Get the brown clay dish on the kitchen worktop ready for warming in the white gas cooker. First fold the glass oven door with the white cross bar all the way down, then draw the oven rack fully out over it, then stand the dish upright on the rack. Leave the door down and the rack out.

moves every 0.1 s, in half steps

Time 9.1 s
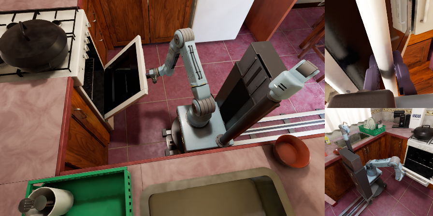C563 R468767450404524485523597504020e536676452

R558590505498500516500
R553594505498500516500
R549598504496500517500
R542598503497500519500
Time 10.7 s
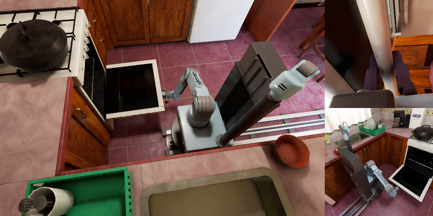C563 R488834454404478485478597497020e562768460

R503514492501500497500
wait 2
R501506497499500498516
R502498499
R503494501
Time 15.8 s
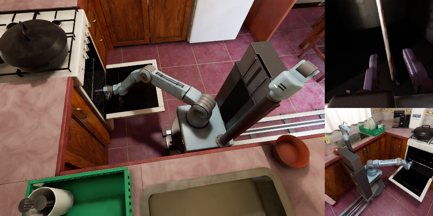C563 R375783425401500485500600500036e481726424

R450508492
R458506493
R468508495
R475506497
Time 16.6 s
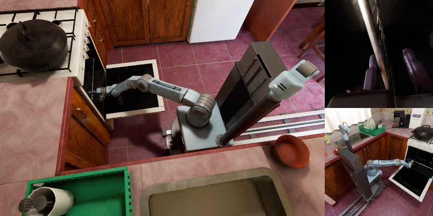C563 R363786424401500485500600500036e477737416

R500498500500500500464
hold
hold
hold
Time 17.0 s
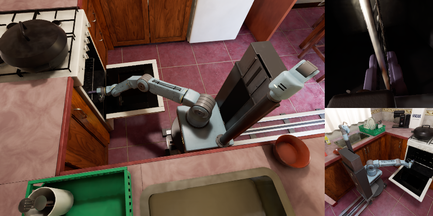C563 R363785424401500485500600500013e477737416

hold
hold
hold
hold
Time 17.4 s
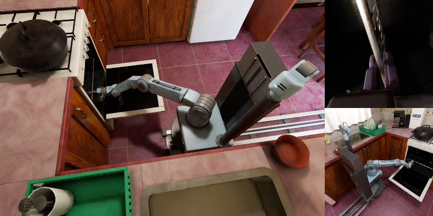C563 R363786424401500485500600500008e477737416

R512498502
R530498505
R556498510
R578498512
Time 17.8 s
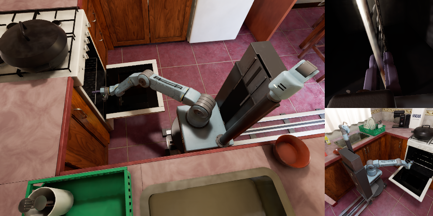C563 R369786425401500485500600500008e479731421

R594498514
R603498515e543444560
R605498516e549456562
R605498516
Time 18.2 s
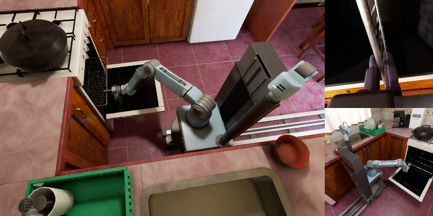C563 R393786428401500486500600500008e488720433

R605500516
R607500515
R598500513
R586500511
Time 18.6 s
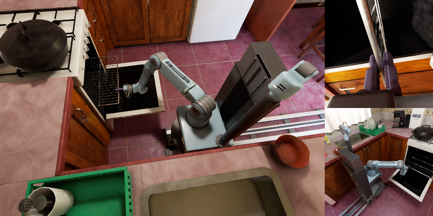C563 R415786432401500486500600500008e499713443

R570500509
R553500505e532494526
R540500503e529498523
R533500502
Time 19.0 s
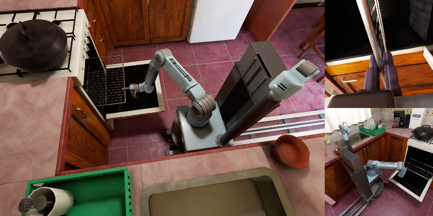C563 R426786434401500486500600500008e506711449

R524500501
hold
hold
R504498499500498500520
R500498500
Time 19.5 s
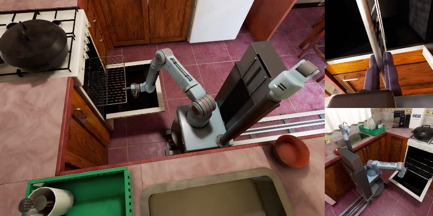C563 R428786434401500486500600500008e507711450

R503494501
R507494501
R525492503
R546490501501498497500
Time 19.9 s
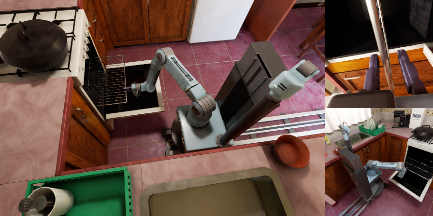C563 R430784434401500485500600500028e509709451

R565472489503492490500
R570456470504484483500
R557448449504476479500
R536452434506472476500
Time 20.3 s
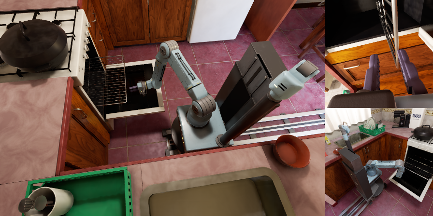C563 R444777428404511475511599503028e514693450

R524454424508468477500
R518460420509466479500e490422448
R515466419510466481500
R513468419510466483500
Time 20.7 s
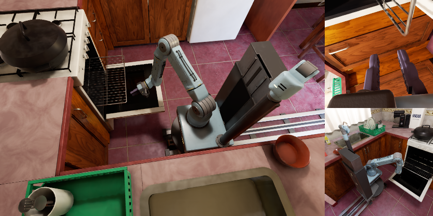C563 R448768411415528455524596513028e512675439

R512470418510464483500
R515470419511464485500
R518470420512466487500
R518470420512466487500
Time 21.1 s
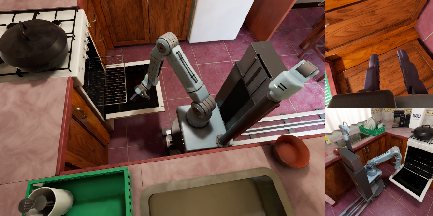C563 R452761394433541438530591528028e509663425

R519468419514464486500
R521468423515464488500
R523466422515466490500
R527464421517466489500
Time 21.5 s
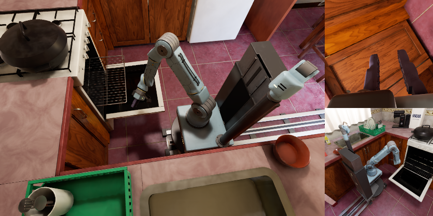C563 R456754377455554428528584545028e509652410

R530462424518466491500
R531460425517466493500
R534458424517466493500
R537454425519466494500
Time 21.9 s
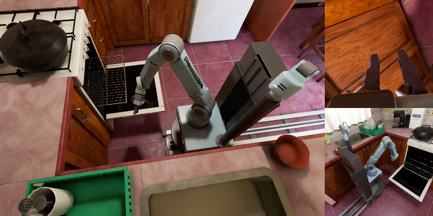C563 R463746360477565428520576562028e514641394

R541450425520466496500
R547446423520466496500
R550444426520468496500
R555438427521468498500
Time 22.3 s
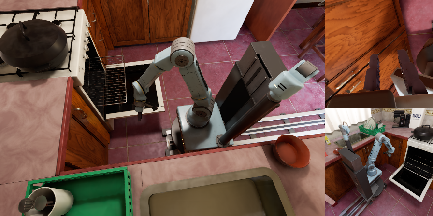C563 R473735344496576435504565576028e526632378

R559434431522468500500
R560434435520468501500
R562432439518468502500
R563430443516468502500
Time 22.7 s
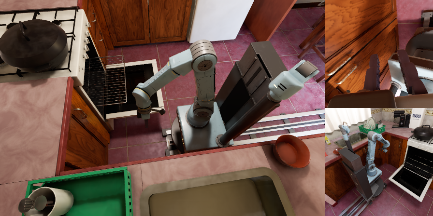C563 R485722331508584447487554583028e544626368

R565428448514468503500
R568426449512468504500
R570426453510468504500
R570426455510468504500
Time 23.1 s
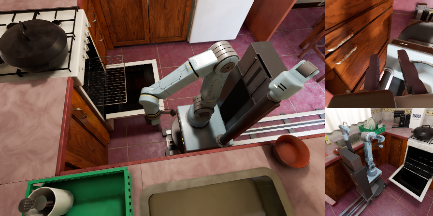C563 R501704319517590461463543583028e561623364

R572424459509468505500
R573422462506466504500
R575422466505464502500
R575422466505464502500
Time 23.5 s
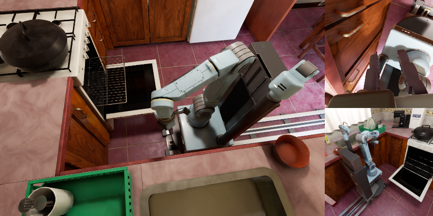C563 R517688311522593471442536573028e575623364

R572424471503466503500
R575422472503464501500
R575422477500464500500
R575422477500464500500
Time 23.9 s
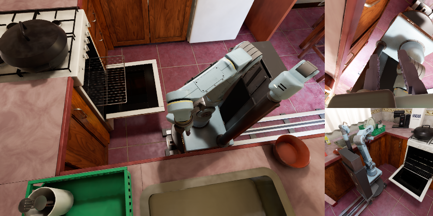C563 R533671305527594480424534556028e582624367

R572424482500464500500
R564434483499468498500
R555444487499472498500
R539460491499480498500
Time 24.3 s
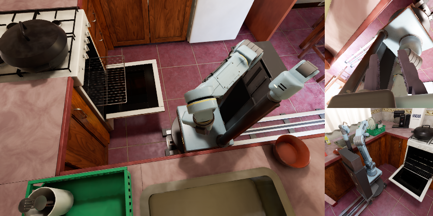C563 R547657302530594486414533538028e583624369

R520478496499488498500
hold
hold
hold
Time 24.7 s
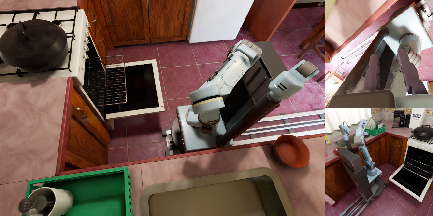C563 R550653301532594488411534531028e582624369

hold
B500500506
B500500516
B500500528
B500500539
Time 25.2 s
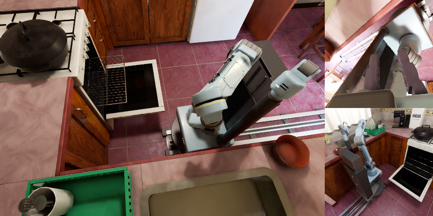C563 R552653300532594489410534529028e582624369

B500500549
B500500557
B500500565
B500500570
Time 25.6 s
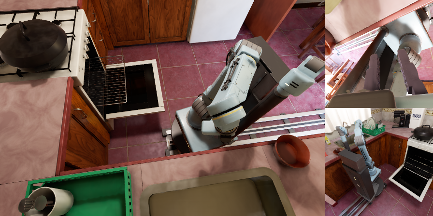C563 R565653296534594495407534512028e582624369

B500500576
B500500579
B500500579
B500500579
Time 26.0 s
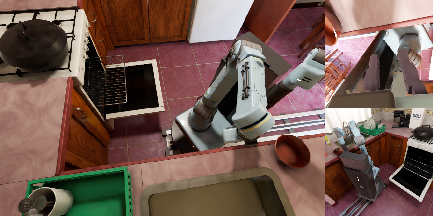C563 R583653295534594503406534490028e582624370

B500500575
B500500571
B500500566
B500500559
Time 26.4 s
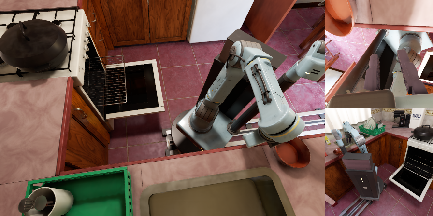C563 R599653297532594511411534470028e582624370

B500500550
B500500541
B500500530
B500500518
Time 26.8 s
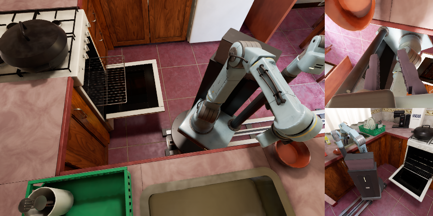C563 R609653300531594515415534459028e582624370

hold
hold
hold
hold
hold
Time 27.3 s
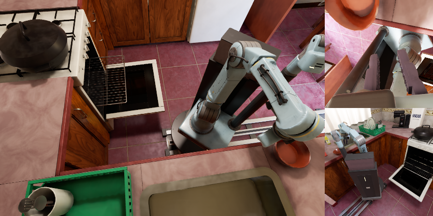C563 R609653300531594515416534458028e582624370

R513510480
R528522457500498500500
R539532441500496500500
R543536440500496500500
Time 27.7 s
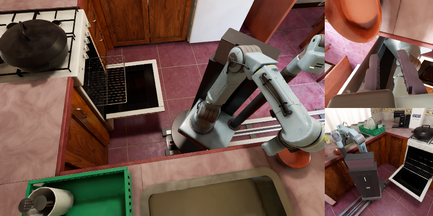C563 R614657293530594515416534457028e580623362

R543544446
R538550459499498498500
R529554482
R520554496
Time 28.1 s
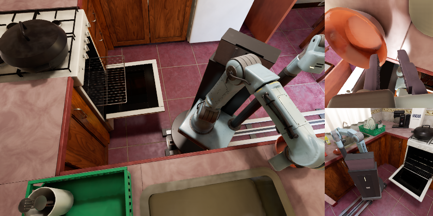C563 R622668284530594516417534456028e576623351

R513546506
R506536504500500500500
R503520503
R500506500
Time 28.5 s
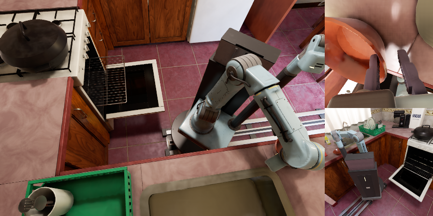C563 R624675285530594516417534456028e577623351

hold
R500500500
R500500500500500500472
hold
hold
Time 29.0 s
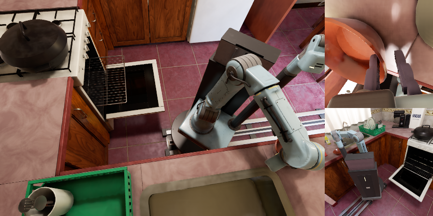C563 R624675285530594516417534456018e577623351

hold
hold
hold
R500496500
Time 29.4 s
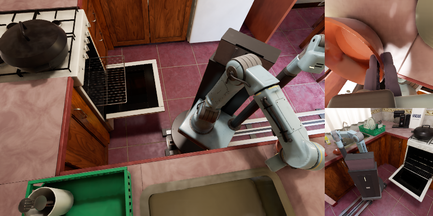C563 R624675285530594516417534456007e577623351

R500480500
R500458500
R493442499
R483432496
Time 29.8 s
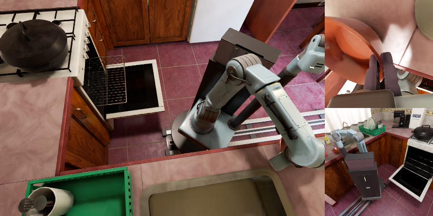C563 R623668284530594516417534455007e577623351

R476436494
R474446493
R483468496
hold
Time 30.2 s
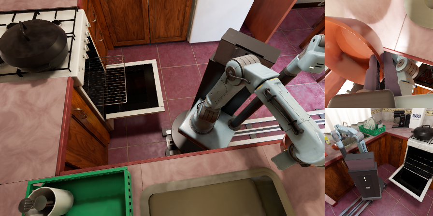C563 R619657283530594516417534455007e576623350

hold
hold
R474488495500510500500
R447474491500520500500
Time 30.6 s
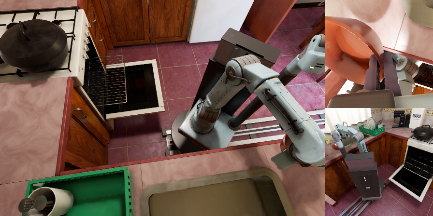C563 R618656283530594516417534456007e576623351

R425466489501528497500
R412468490501534497500
R403472495500538500500
R404478502500538500500
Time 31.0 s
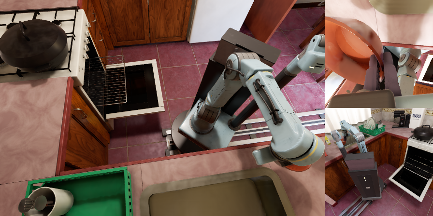C563 R599649281534594508408535479007e576623355

R406484507500538500500
R406490512500538500500
R406496518500538500500
R407500520500538500500
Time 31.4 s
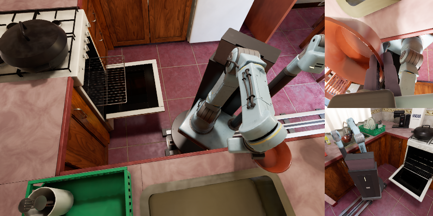C563 R581647283534594499406534502007e578623360

R406504524500540500500
R408508528502540499500
R411512531502536499500
R407514533500538500500
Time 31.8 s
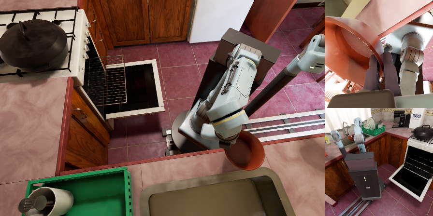C563 R558649289532594488412534533007e580623363

R411518535500538500500
R413520537500538500500
R413522541500538500500
R414524543500536500500
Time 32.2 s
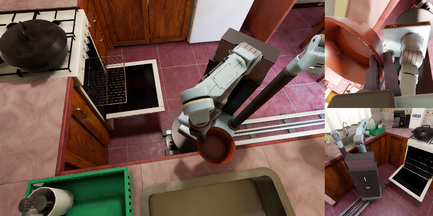C563 R539653297527594480425534557007e580623364

R414528545500536500500
R414530545500538500500
R414532549498538501500
R414534549498538501500
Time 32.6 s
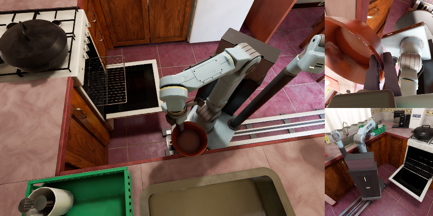C563 R520660307520594472444534576007e578623363

R413536552500538500500
R416538553500538500500
R416540555500538500500
R415542557500538500500
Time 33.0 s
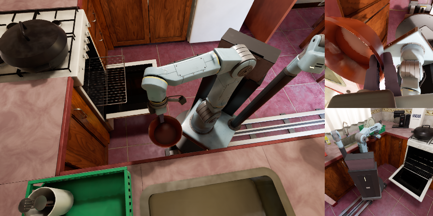C563 R504667317513594468465534587007e573623360

R418542559500538500500
R417544561498538501500
R419544560498538501500
R419548562500538500500
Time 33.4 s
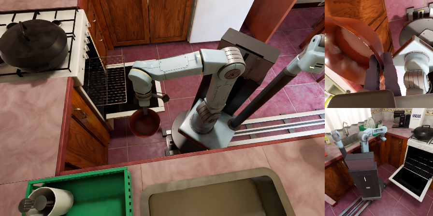C563 R484678332502594465495535594007e563623357

R422548563500538500500
R422548563500538500500
R423550565501538502500
R426550564501536502500e439514503
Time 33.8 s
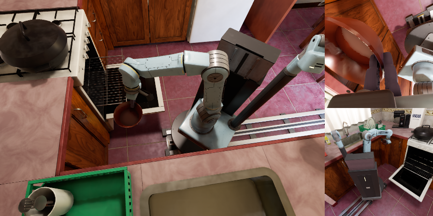C563 R469688344494594467519534592007e550626355

R428550567499536503500e436518506
R427554570498538501500
R432554568498538501500
R432556572501538502500
